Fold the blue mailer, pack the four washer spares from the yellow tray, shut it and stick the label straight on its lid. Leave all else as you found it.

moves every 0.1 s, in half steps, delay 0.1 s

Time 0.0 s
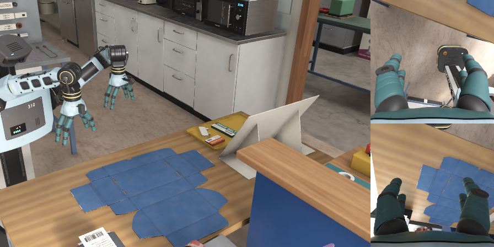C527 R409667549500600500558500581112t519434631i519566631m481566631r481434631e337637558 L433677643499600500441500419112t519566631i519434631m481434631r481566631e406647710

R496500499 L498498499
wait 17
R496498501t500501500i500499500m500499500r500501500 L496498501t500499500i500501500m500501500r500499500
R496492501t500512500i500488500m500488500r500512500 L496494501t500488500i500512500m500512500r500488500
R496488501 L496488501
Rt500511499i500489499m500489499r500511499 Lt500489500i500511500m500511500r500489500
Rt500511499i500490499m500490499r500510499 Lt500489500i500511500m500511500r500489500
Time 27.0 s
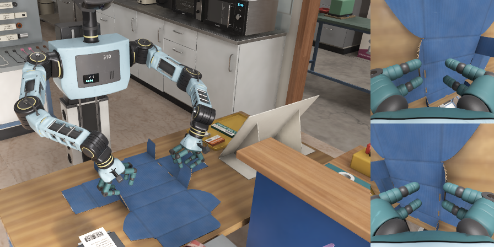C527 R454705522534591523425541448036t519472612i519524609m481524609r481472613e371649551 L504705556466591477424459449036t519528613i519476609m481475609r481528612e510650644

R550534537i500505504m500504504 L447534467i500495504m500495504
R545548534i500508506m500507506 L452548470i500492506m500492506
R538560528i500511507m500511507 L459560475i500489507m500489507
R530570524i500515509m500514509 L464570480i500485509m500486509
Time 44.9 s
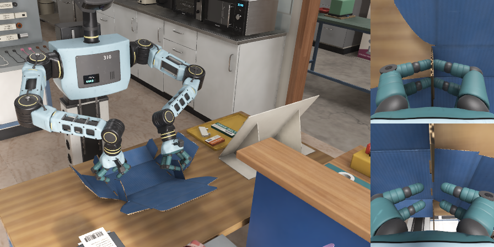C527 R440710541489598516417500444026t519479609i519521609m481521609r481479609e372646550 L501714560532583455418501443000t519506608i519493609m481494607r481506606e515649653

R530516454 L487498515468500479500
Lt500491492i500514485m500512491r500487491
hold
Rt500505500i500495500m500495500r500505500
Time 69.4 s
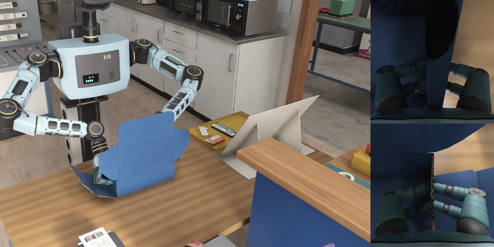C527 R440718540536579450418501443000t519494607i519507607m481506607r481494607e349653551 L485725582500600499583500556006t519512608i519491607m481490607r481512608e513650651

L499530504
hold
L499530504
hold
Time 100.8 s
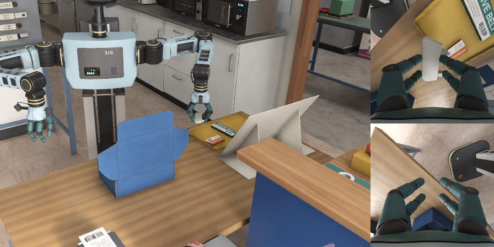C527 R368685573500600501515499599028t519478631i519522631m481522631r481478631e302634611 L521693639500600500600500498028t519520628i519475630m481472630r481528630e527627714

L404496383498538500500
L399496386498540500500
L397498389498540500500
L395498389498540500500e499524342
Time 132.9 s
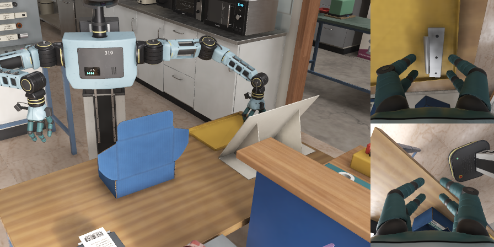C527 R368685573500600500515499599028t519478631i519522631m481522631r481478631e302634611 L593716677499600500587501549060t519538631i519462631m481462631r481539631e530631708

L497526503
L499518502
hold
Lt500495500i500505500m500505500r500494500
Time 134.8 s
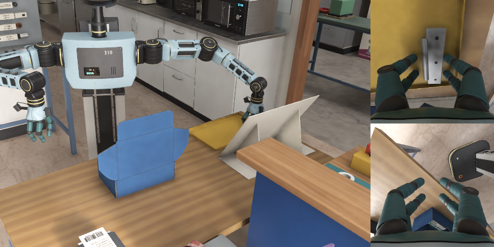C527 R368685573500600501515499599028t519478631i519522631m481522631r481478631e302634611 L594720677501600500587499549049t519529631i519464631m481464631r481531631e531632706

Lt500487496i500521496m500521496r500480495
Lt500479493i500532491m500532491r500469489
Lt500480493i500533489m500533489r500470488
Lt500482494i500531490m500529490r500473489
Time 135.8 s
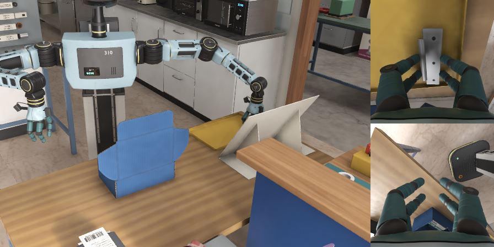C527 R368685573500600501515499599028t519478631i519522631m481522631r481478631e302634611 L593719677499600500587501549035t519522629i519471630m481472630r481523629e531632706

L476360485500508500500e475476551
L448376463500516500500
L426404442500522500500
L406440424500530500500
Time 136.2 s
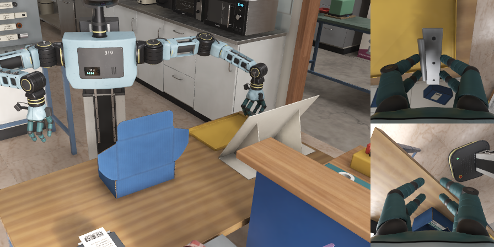C527 R368685573500600501515499599028t519478631i519522631m481522631r481478631e302634611 L589700673500600499590500544035t519522629i519471630m481472630r481523629e528628714

L393464413500534500500
L385480408500536500500e494496510
L381488405498538500500e500502500
L379494406499538502500e506504490
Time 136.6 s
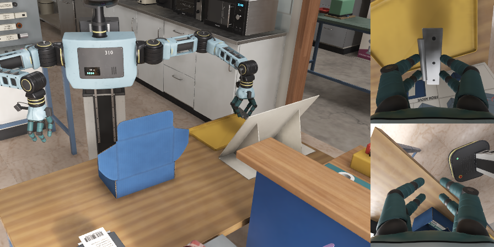C527 R368685573500600501515499599028t519478631i519522631m481522631r481478631e302634611 L574694660501600500596499528035t519522629i519471630m481472630r481523629e525626718

L379496406499538502500e512506481
L381496405499538502500
L380496403498538500500
L380496403500538500500
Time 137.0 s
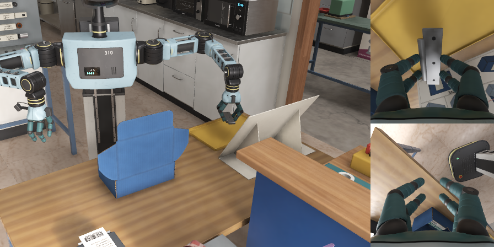C527 R368685573500600501515499599028t519478631i519522631m481522631r481478631e302634611 L556694645500600500600500509035t519522629i519471630m481472630r481523629e526626716

L378496404500538500500
L378496404500538502500
L381496405499538502500
L381496405499538502500
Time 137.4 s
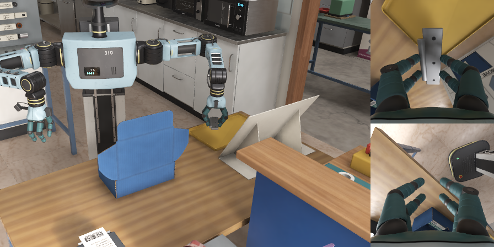C527 R368685573500600500515499599028t519478631i519522631m481522631r481478631e302634611 L538694630500600500599500488035t519522629i519471630m481472630r481523629e531627707

L381496405498538500500
L381498405498536500500
L381498405498536500500
L381498407498538500500
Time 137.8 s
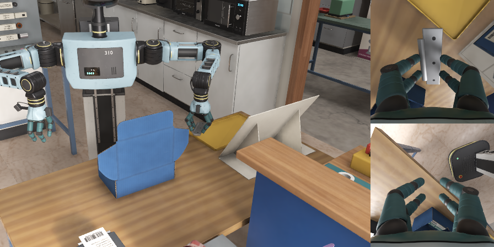C527 R368685573500600500515499599028t519478631i519522631m481522631r481478631e302634611 L520694615500600500595500469035t519522629i519471630m481472630r481523629e535630692

L381496407498538500500e493520366
L383496407498538500500
L383496405498536500500
L383496405498536500500
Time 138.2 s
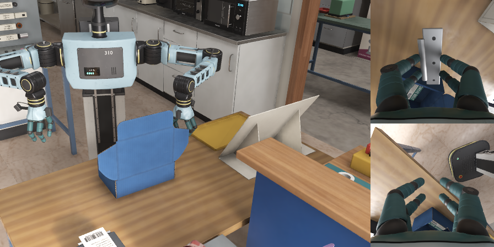C527 R368685573500600500515500599028t519478631i519522631m481522631r481478631e302634611 L502694600500600500587500451035t519522629i519471630m481472630r481523629e535634672

L383498405500538500500
L383496407498538500500
L381496407498538500500
L381496407498536500500
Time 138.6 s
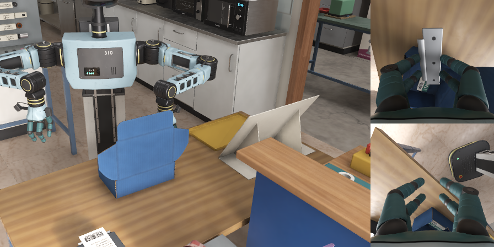C527 R368685573500600500515499599028t519478631i519522631m481522631r481478631e302634611 L484693585500600500575500434035t519522629i519471630m481472630r481523629e528637651

L383500407498536500500e407500387
L390516411498534500500
L403536420498532500500
L431572443496522501500
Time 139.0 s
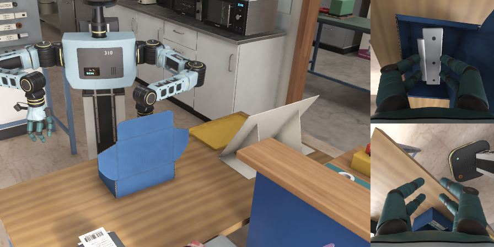C527 R368685573500600500515499599028t519478631i519522631m481522631r481478631e302634611 L466695570500600501562501421035t519522629i519471630m481472630r481523629e514638633

L460602469496514501500
L485604487
L498584499t500487496i500524493m500522494r500480493
L502552501t500496499i500508498m500508499r500493498
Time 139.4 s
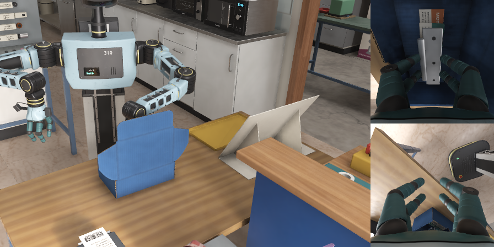C527 R368685573500600501515499599028t519478631i519522631m481522631r481478631e301634611 L459708565500600500555501416035t519522629i519471630m481472630r481523629e505643626

Lt500501500i500499500m500499500r500501500
L502510501t500503500i500497500m500497500r500503500
Lt500505500i500496500m500495500r500505500
Lt500510501i500494500m500493500r500509501
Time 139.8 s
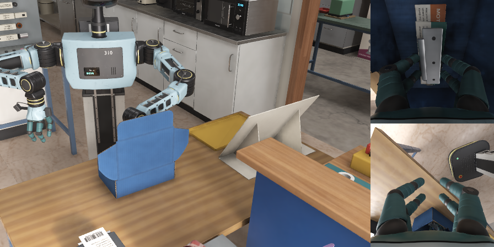C527 R368685573500600501515499599028t519478631i519522631m481522631r481478631e301634611 L459713564500600500555500416040t519525629i519468630m481469630r481525630e504646626

Li500496500m500497500
Li500500501m500500501
Lt500502501m500501501
hold
hold
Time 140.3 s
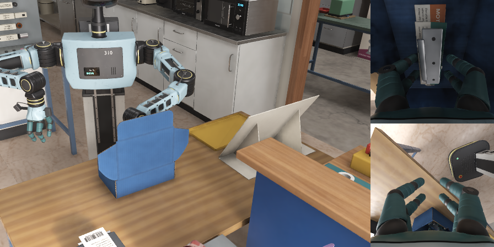C527 R368685573500600501515499599028t519478631i519522631m481522631r481478631e301634611 L460713564500600499555500416052t519534631i519465631m481465631r481533631e504646626

L501454504
L504412507
L516382525
L530382548t500494500i500506500m500506500r500494501
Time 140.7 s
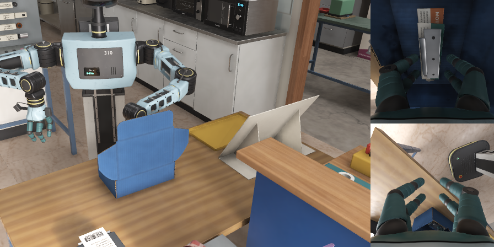C527 R368685573500600501515499599028t519478631i519522631m481522631r481478631e301634611 L460706565500600499555500416052t519534631i519466631m481466631r481533631e505644626

L551402576t500488500i500512500m500512500r500489501
L561424590t500497500i500502500m500502500r500499500
L551454576t500493498i500511497m500511497r500489497
L532474548t500496500i500505500m500505500r500495500
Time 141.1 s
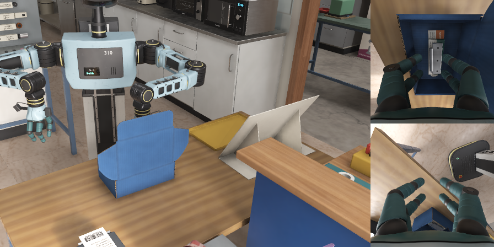C527 R368685573501600501515499599028t519478631i519522631m481522631r481478631e301634611 L467692575499600498555499416038t519527631i519473631m481472631r481528631e515637633

Lt500492498i500512497m500511497r500489497
Lt500486496i500521493m500521493r500480493
Lt500498500i500504500m500504500r500496500
Lt500505502i500493503m500494503r500507503
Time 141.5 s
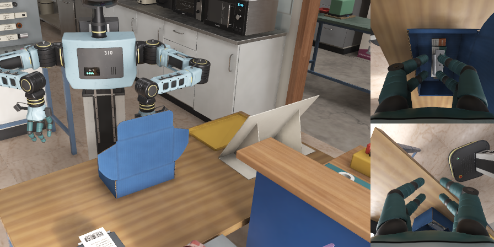C527 R368685573500600501515499599028t519478631i519522631m481522631r481478631e302634611 L469690579500600499555499416009t519515628i519489627m481488627r481512627e519636638

Li500488504m500489504r500511504 B500500501
B501497509
B503491524
B506484541
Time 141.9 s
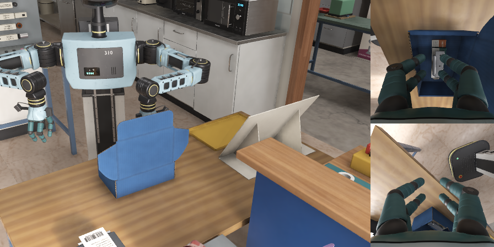C527 R369685572500600500513500599028t519478631i519522631m481522631r481478631e302634610 L471689580499600499556500417027t519522631i519479631m481479631r481521631e519636639

B509479554
B511476564
B511475569
B511475569
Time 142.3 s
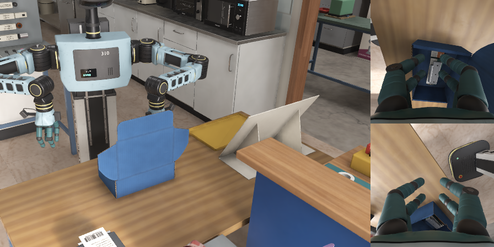C527 R381685562500600501497499600028t519478631i519522631m481522631r481478631e307634591 L479690586500600499569500428027t519522631i519478631m481479631r481521631e518636651

B510477564
B508480554
B506485540
B503491523
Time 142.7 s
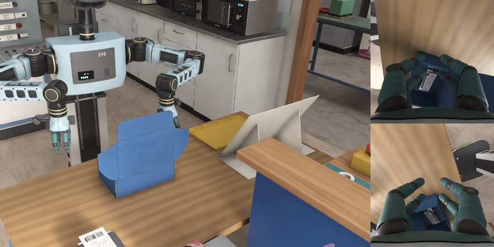C527 R395685554500600501479499598028t519478631i519522631m481522631r481478631e318634568 L488690595500600499581500441027t519522631i519478631m481479631r481521631e514636666

hold
hold
hold
hold
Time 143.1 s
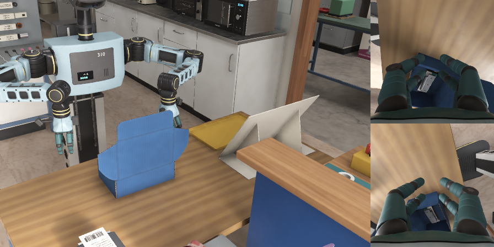C527 R397685553500600501477499597028t519478631i519522631m481522631r481478631e321634563 L489689597500600499582500443028t519522631i519478631m481479631r481521631e513636670

hold
hold
hold
hold
R532470486500490500500 L509464487500512500500
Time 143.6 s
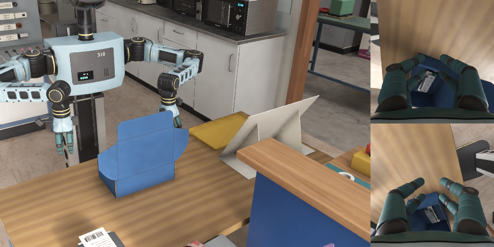C527 R397685553500600501477499597028t519478631i519522631m481522631r481478631e321634563 L489690596500600499582500443028t519522631i519478631m481479631r481521631e513636669

R565442470498480500500 L518430473500524500500
R593418457498470500500 L526400461500534498500
R604410454498466499500 L528390454500538498500
R608406452498466499500 L530386452500540498500
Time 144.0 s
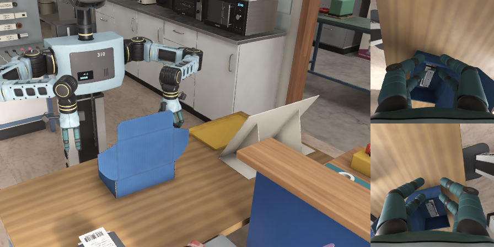C527 R406677548500600501467499594028t519478631i519522631m481522631r481478631e329632560 L492680592500600499575500434028t519522631i519478631m481479631r481521631e512633667

R607406450496466499500 L531388447500538498500
R608414443496468499500 L534400436500534498500
R609426433498472499500 L540418425498528499500
R605456421 L545452415498520499500
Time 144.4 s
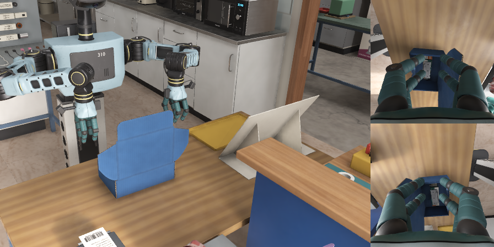C527 R423663539500600500451500587028t519478631i519522631m481522631r481478631e348626557 L497663583500600500560500420028t519522631i519478631m481479631r481521631e509626659

R593484416498490499500 L545484413
R565500435 L534500434
R534504461 L518504463
hold
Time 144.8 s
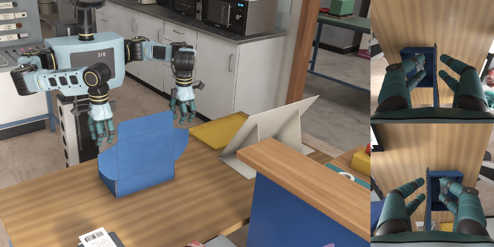C527 R437660528500600501446499584028t519478631i519522631m481522631r481478631e368622561 L504660571499600500555500416028t519522631i519478631m481479631r481521631e500622647

hold
hold
R498500500498500499500
hold
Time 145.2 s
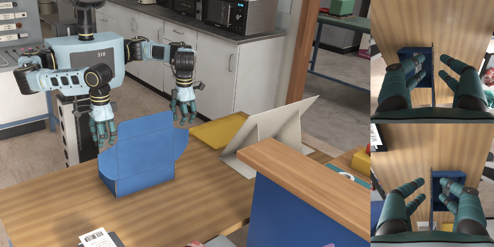C527 R438660526500600499446501584028t519478631i519522631m481522631r481478631e371622561 L504660570501600499555499416028t519522631i519478631m481479631r481521631e499621645

hold
hold
hold
hold
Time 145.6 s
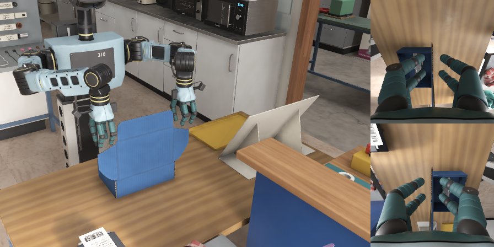C527 R438660526501600499446502584028t519478631i519522631m481522631r481478631e370622561 L504660570501600499555498416028t519522631i519478631m481479631r481521631e499621645

hold
R499498504
L497500505
hold
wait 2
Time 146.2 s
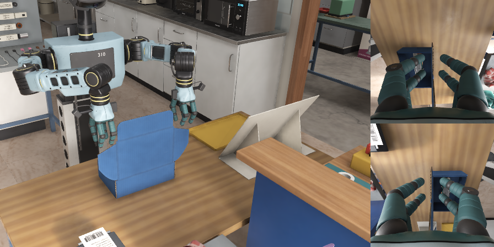C527 R438660526501600499446502584028t519478631i519522631m481522631r481478631e370622561 L504660570501600499555498416028t519522631i519478631m481479631r481521631e499622646

hold
R498518500 L499518502
R498538500 L500538500
R498556500500498500500 L500554500
R500562500 L500562500500498500500
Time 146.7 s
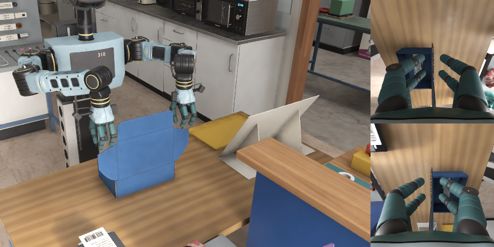C527 R438663526501600499446502584028t519478631i519522631m481522631r481478631e370623561 L504663570501600499555498416028t519522631i519478631m481479631r481521631e499623646

R500564500 L500562502
R500560500t500505500i500494500m500495500r500505500 L499560502t500495500i500505500m500505500r500496500
R499544502 L499544502
R499526502t500505500i500494500m500495500r500505500 Lt500495500i500505500m500505500r500496500
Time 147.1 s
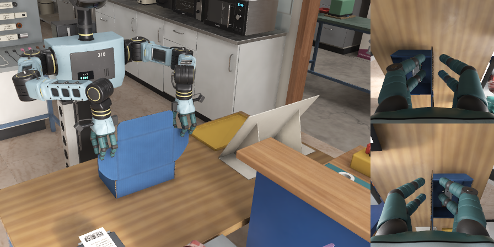C527 R438673526501600499445501583023t519480631i519520631m481520631r481480631e369627560 L504673569501600499555499417023t519520631i519480631m481481631r481520631e500627646

Rt500505500i500494500m500495500r500505500 Lt500495500i500505500m500505500r500496500
Rt500505500i500494500m500495500r500505500 Lt500495500i500505500m500505500r500496500
Rt500505500i500494500m500495500r500505500 Lt500495500i500505500m500505500r500496500
Rt500505500i500494500m500495500r500505500 Lt500495500i500505500m500505500r500496500
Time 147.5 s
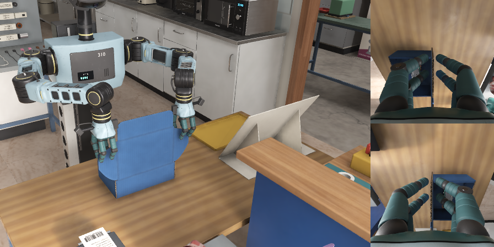C527 R438675526501600499445501583010t519487631i519513631m481514631r481486631e369629560 L504675569501600499556499417011t519513631i519486631m481486631r481515631e501628647

Rt500505500i500494500m500495500r500505500 Lt500495500i500505500m500505500r500496500
Rt500505500i500494500m500495500r500505500 Lt500495500i500505500m500505500r500496500
Rt500505500m500495500r500505500 Lt500495500i500505500m500505500r500496500
Rt500501500i500498499r500501500 Lt500500499i500503500m500502500r500496500
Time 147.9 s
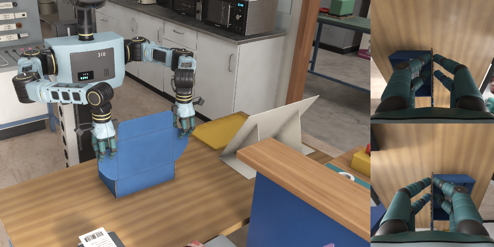C527 R438675526501600499445501583000t519492632i519508632m481509631r481491631e369629560 L504675569501600499556499417001t519508631i519491631m481491631r481511631e501628647

Rt500506497i500490495m500493496r500507496 Lt500501499i500500499m500500499r500496500
Rt500510495i500483491m500486493r500514493 Li500500499m500500499r500498500
Rt500513493i500479488m500482490r500519490 Lt500493498i500509496m500508496r500494497
Rm500483491 Lt500489496i500517493m500516493r500487493
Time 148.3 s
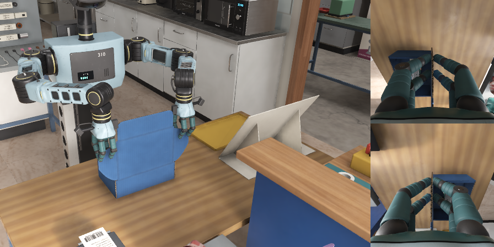C527 R438675526501600499445501583000t519493631i519507631m481507631r481492631e369629560 L504675569501600499556499417002t519509631i519491631m481491631r481508631e501628647

Lt500486494i500521490m500521490r500482490
R497498503500504500500i500480489 L497498505500494498500
R493498512500526498500 L492498510500472500500m500519490
R489498521500552498500 L486498518498448500500
R489498529500574498500 L478498522498428500500
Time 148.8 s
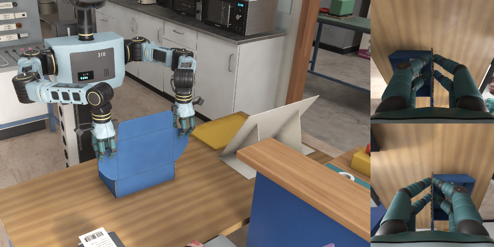C527 R438675526501600499447501585000t519493631i519506631m481506631r481493631e368629560 L504675570501600499558498419000t519507631i519493631m481494631r481507630e501629647

R489498533501584498500 L473500523498418500500
R492500537501588498500 L470500522498412500500
R495500538499588496500 L466500521496410501500
R498500542499588494500 L463502519492410502500
